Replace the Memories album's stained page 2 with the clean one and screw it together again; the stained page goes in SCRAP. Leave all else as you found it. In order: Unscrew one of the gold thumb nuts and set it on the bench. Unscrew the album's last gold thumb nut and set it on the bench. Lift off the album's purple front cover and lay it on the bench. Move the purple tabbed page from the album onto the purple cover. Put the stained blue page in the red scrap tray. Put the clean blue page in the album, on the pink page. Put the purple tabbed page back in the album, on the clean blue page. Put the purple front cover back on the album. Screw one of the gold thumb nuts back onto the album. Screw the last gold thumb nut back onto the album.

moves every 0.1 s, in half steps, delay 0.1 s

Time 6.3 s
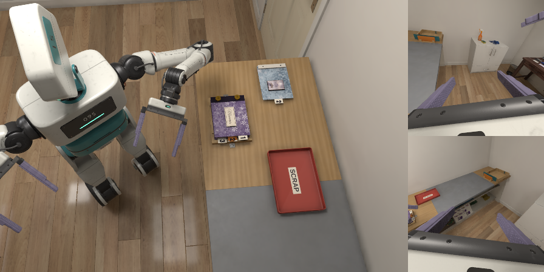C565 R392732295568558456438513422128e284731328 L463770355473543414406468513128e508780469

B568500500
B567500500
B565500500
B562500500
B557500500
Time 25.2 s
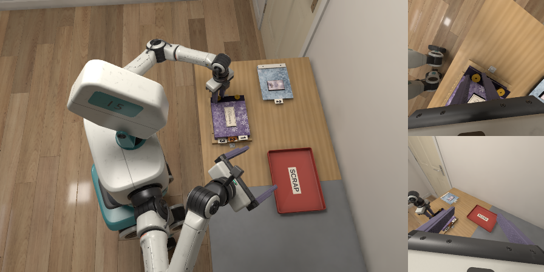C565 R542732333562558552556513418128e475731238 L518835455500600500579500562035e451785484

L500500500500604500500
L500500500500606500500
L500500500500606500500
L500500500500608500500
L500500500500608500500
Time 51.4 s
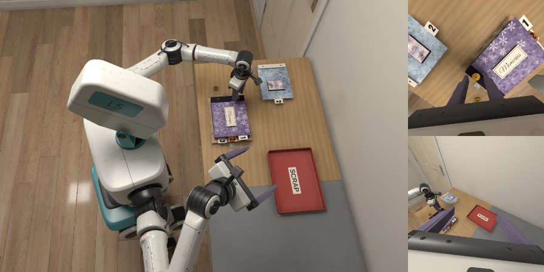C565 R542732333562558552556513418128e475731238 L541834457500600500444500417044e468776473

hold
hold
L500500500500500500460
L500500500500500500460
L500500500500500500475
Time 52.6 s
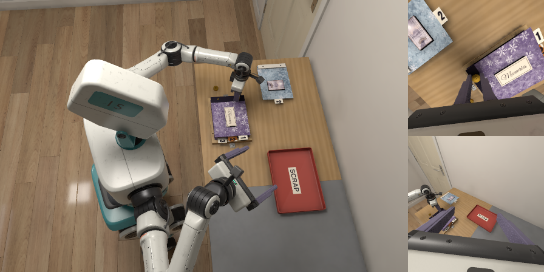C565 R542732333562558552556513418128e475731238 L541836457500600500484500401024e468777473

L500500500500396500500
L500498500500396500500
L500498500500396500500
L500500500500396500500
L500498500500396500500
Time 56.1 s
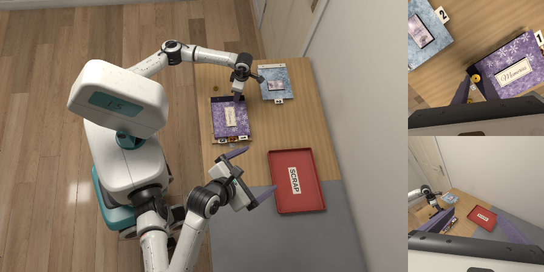C565 R542732333562558552556513418128e475731238 L541836457500600500449500414035e468775474

L500500500500608500500
L500500500498608501500
L500500500498606501500
L500500500500606500500
L500500500500608500500
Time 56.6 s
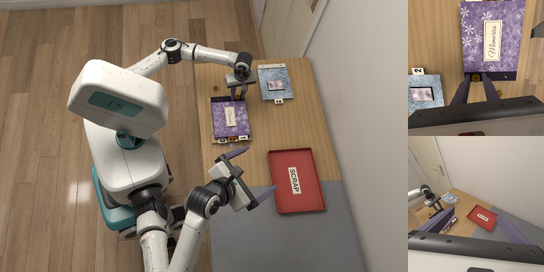C565 R542732333562558552556513418128e475731238 L541836457500600500400500499035e468773474

L500500500500608500500
L500500500500606500500
L500500500500606500500
L500500500500608500500
L500500500500608500500
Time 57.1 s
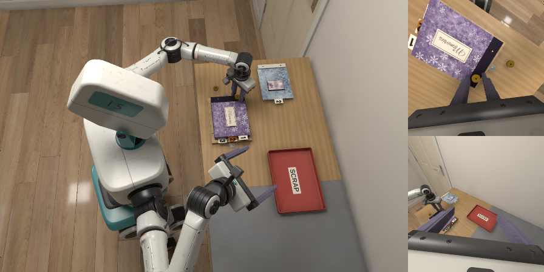C565 R542732333562558552556513418128e475731238 L541836457500600500447500585035e468772474

L500500500500600500500
L500500500500562500500
hold
hold
L500500500500500500465
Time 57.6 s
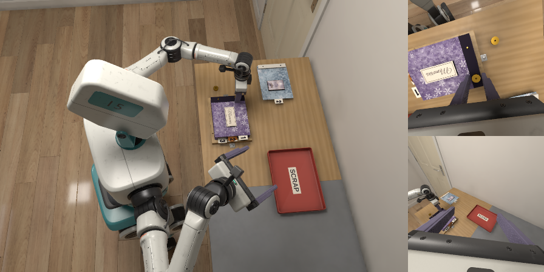C565 R542732333562558552556513418128e475731238 L541836457500600500503500600035e468772474

hold
hold
hold
hold
hold
L500500500500454500500
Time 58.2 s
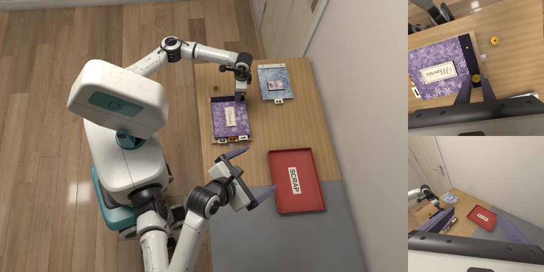C565 R542732333562558552556513418128e475731238 L541836457500600500503500600025e468772474

L500500500500408500500
L500500500500394500500
L500500500500394500500
L500500500500392500500
L500500500500392500500
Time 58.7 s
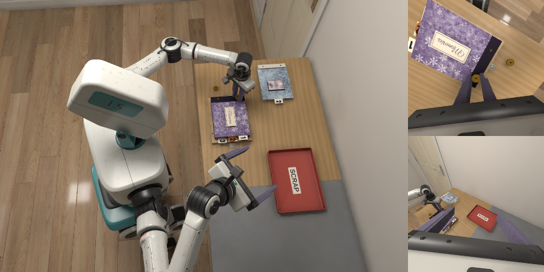C565 R542732333562558552556513418128e475731238 L541836457500600500420500560025e468773474

L500500500500394500500
L500500500500394500500
L500500500500392500500
L500500500500392500500
L498500501500392500500
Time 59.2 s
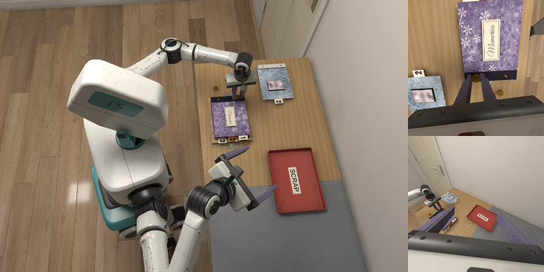C565 R542732333562558552556513418128e475731238 L541835457500600500407500463025e468774474

L498500501500392500500
L500500500500394500500e501512497
L500500500500394500500
L500500500500392500500
L500500500500392500500
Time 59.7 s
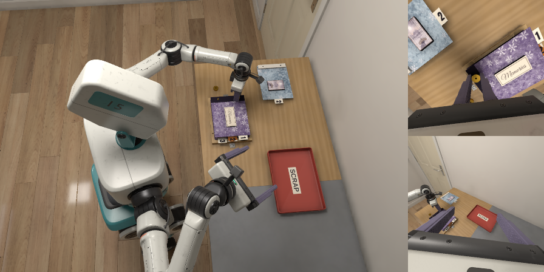C565 R542732333562558552556513418128e475731238 L541835457500600500484500401025e468776474

L500500500500392500500
L500500500500392500500
L500500500500394500500
L500500500500394500500
L500500500500392500500
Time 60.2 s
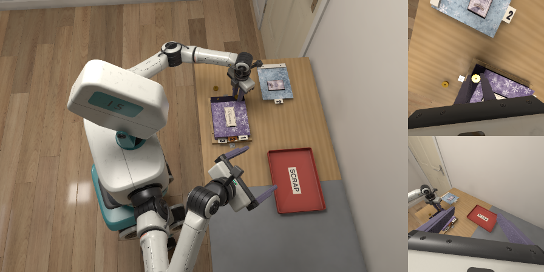C565 R542732333562558552556513418128e475731238 L541835457500600500576500435025e468778473

L500500500500392500500
L500500500500394500500
L500500500500394500500
L502500499500392500500
L502500499500392500500
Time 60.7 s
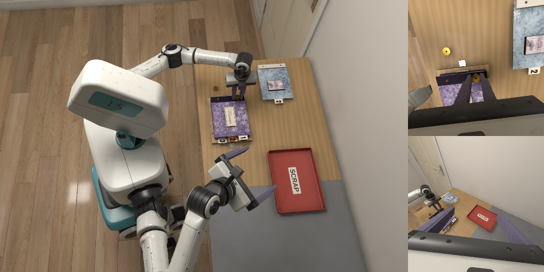C565 R542732333562558552556513418128e475731238 L541835457500600500595500532025e468780472

L500500500500392500500
L500500500500400500510
L500500500500438500500
hold
hold
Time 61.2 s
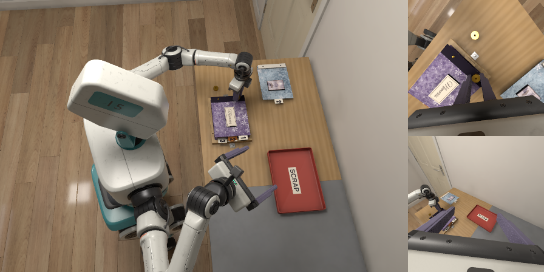C565 R542732333562558552556513418128e475731238 L541835457500600500553500585035e469782472

L500500500500508500500
L500500500500546500500
L500500500500586500500
L500500500500604500500
L500500500500608500500
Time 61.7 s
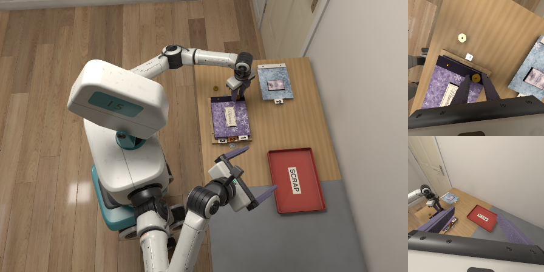C565 R542732333562558552556513418128e475731238 L541835457500600500589500545035e469780472

L498500501500608500500
L500498500499606498500
L500500500499606498500
L500500500500608500500
L500500500500608500500
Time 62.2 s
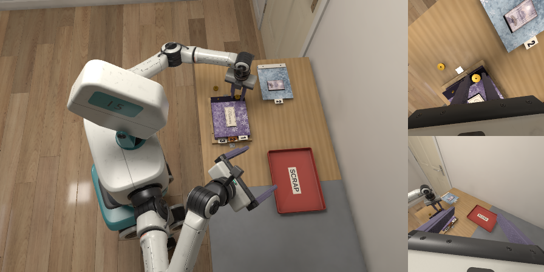C565 R542732333562558552556513418128e475731238 L541835457500600500585500447035e468778473

L502500499500606500500
L500500500500606500500
L500500500500608500500
L500500500500608500500
L500500500500606500500
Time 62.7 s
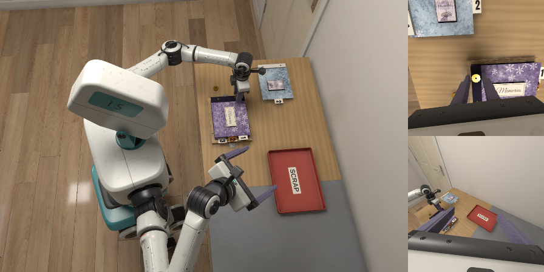C565 R542732333562558552556513418128e475731238 L541835457500600500498500400035e468775473

L500500500500606500500
L500500500500608500500
L500500500500608500500
L500500500500606500500
L500500500500606500500
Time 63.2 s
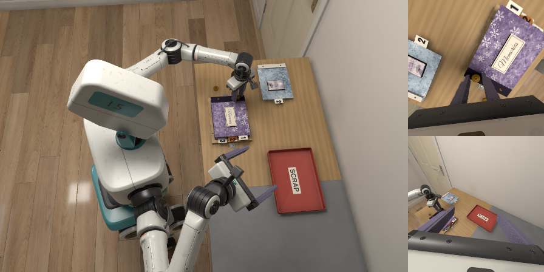C565 R542732333562558552556513418128e475731238 L541835457500600500413500450035e468774474

L500500500500608500500
L500500500498608501500
L500500500498606501500
L500500500500606500500
L500500500502608499500
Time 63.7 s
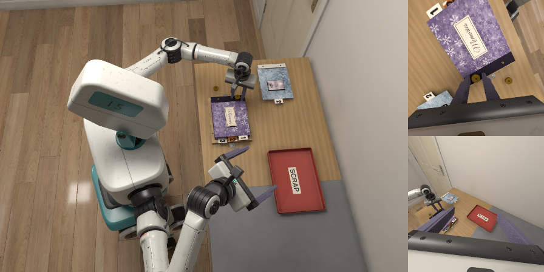C565 R542732333562558552556513418128e475731238 L541835457500600500412500548035e468772474

L500500500500608500500
L500500500500608500500
L500500500500606500500
L500500500500600500500
L500500500500562500500
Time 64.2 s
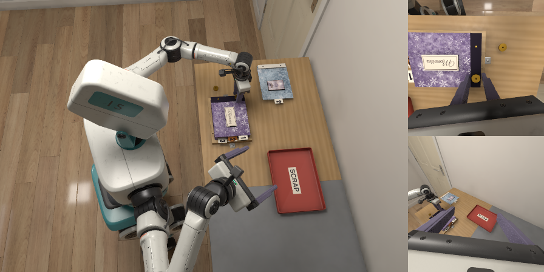C565 R542732333562558552556513418128e475731238 L541835457500600500494500600035e468771475

hold
L500500500500502500500
L500500500500500500465
hold
hold
hold
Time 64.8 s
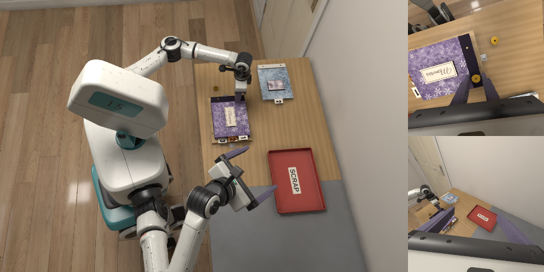C565 R542732333562558552556513418128e475731238 L541835457500600500503500600025e468771475

hold
hold
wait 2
L500500500500454500500
L500500500500408500500
L500500500500394500500
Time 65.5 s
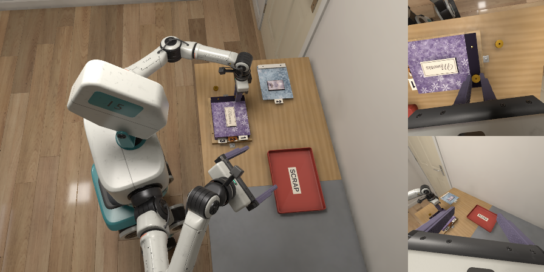C565 R542732333562558552556513418128e475731238 L541835457500600500469500595025e468772475

L500500500500394500500
L500500500500394500500
L500500500500394500500
L500500500500392500500
L500500500500392500500
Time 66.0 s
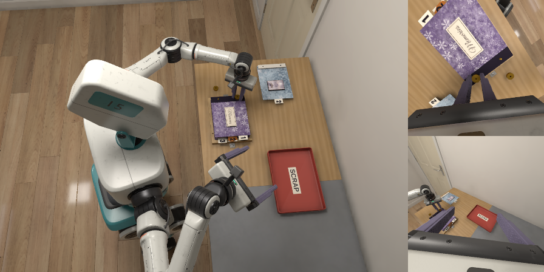C565 R542732333562558552556513418128e475731238 L541835457500600500403500523025e468773474

L498500501500394500500e499514498
L498500501500394500500
L500500500500392500500
L500500500500392500500
L500500500500392500500
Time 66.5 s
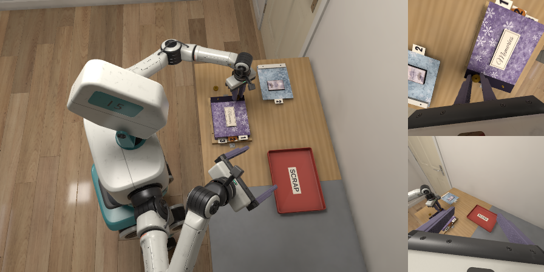C565 R542732333562558552556513418128e475731238 L541835457500600500430500429025e468775474

L500500500500392500500
L500500500500394500500
L500500500500394500500
L500500500500392500500
L499498498500392500500
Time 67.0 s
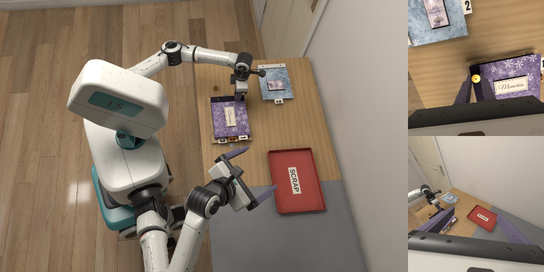C565 R542732333562558552556513418128e475731238 L541835457500600500525500403025e468777473

L499500498500394500500
L502500499500394500500
L502500499500392500500
L500500500500392500500
L500500500500392500500
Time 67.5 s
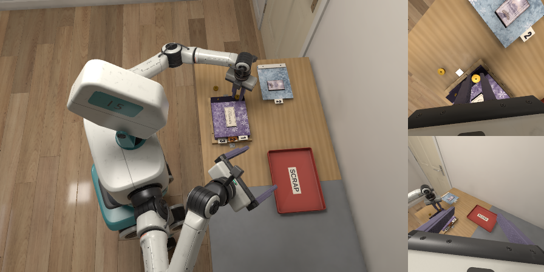C565 R542732333562558552556513418128e475731238 L541835457500600500596500471025e468779473

L500500500500394500500
L500500500500394500500
L500498500500392500500
L500500500500392500500
L500500500500400500510
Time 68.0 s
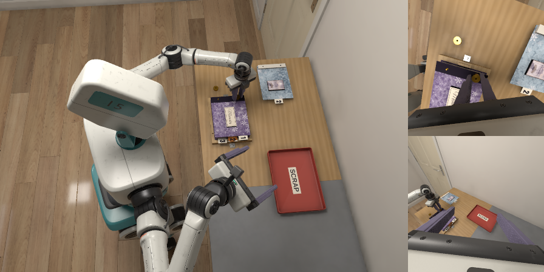C565 R542732333562558552556513418128e475731238 L541835457500600500574500567025e468781472

L500500500500438500500
hold
hold
hold
hold
L500500500500508500500
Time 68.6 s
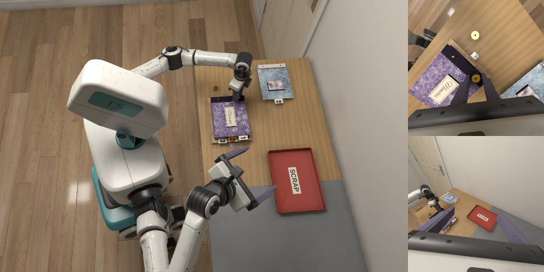C565 R542732333562558552556513418128e475731238 L541835457500600500553500585035e468782472

L500500500500546500500
L500500500500586500500
L500498500500602500500
L501498502502606499500
L500500500500608500500
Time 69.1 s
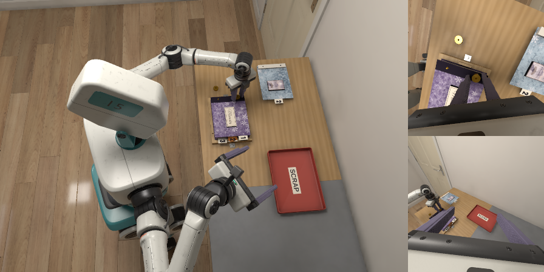C565 R542732333562558552556513418128e475731238 L541835457500600500594500535035e468780472

L499502498500608500500
L500500500500606500500
L500500500500606500500
L500500500500608500500
L500500500500608500500
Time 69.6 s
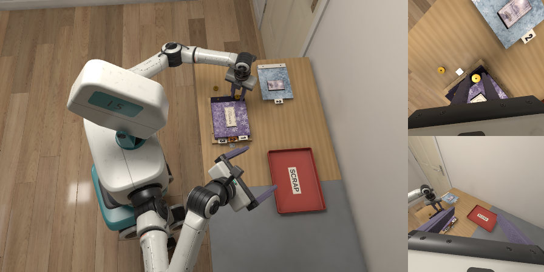C565 R542732333562558552556513418128e475731238 L541835457500600500578500438035e468777473

L500498500500606500500
L500500500500606500500
L500500500500608500500
L500500500498608501500
L500500500498606501500
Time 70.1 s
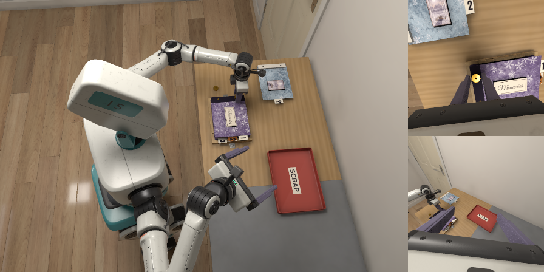C565 R542732333562558552556513418128e475731238 L541835457500600501487501401035e468775474

L500500500500606500500
L500500500500608500500
L500500500500608500500
L500500500500606500500
L500500500500606500500
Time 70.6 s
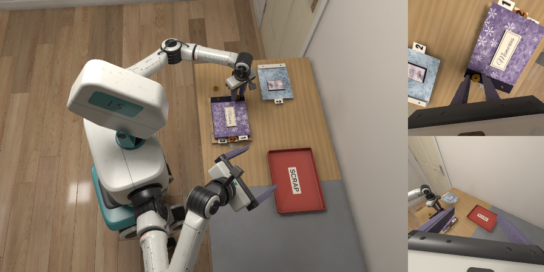C565 R542732333562558552556513418128e475731238 L541835457500600500408500460035e468773474

L500500500500608500500
L500500500500608500500
L500500500500608500500
L500500500500606500500
L500500500500606500500
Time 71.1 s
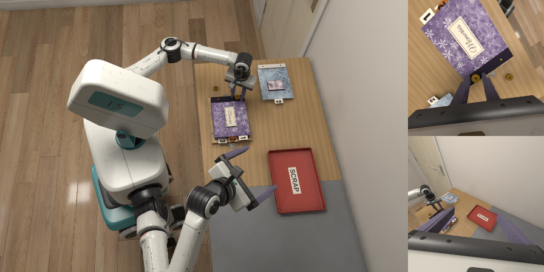C565 R542732333562558552556513418128e475731238 L541835457500600500418500558035e468772475

L500500500500608500500
L500500500501608502500
L500500500501600502500
L500500500500562500500
hold
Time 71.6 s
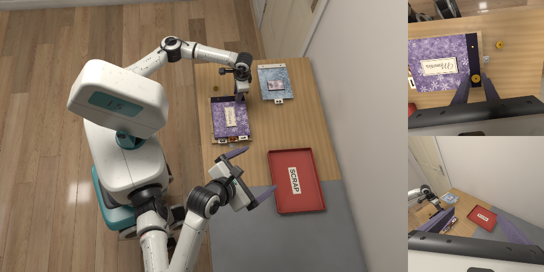C565 R542732333562558552556513418128e475731238 L541835457500600500500500600035e468771474

L500500500500502500500
L502500499500500500465
hold
hold
hold
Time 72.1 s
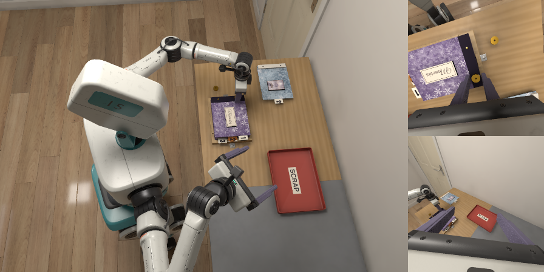C565 R542732333562558552556513418128e475731238 L541835457500600500504500600035e468771474

hold
hold
hold
hold
L500500500500454500500
L500500500500408500500
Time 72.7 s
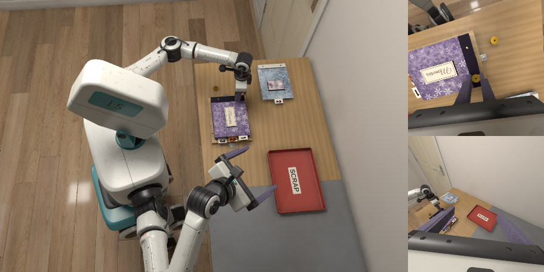C565 R542732333562558552556513418128e475731238 L541835457500600500490500599023e468771474

L500500500500394500500
L500500500500394500500
L500500500500392500500
L500498500500392500500
L500500500500394500500
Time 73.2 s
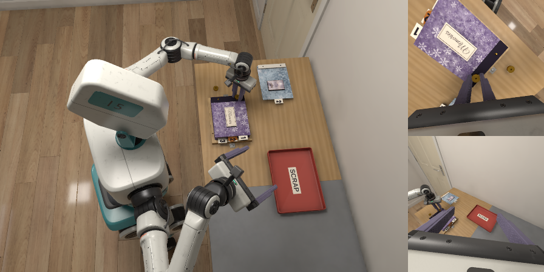C565 R542732333562558552556513418128e475731238 L541835457500600500410500543023e468772474

L500500500500394500500
L500500500500392500500
L500498500500392500500e499512498
L500500500500392500500
L500500500500392500500
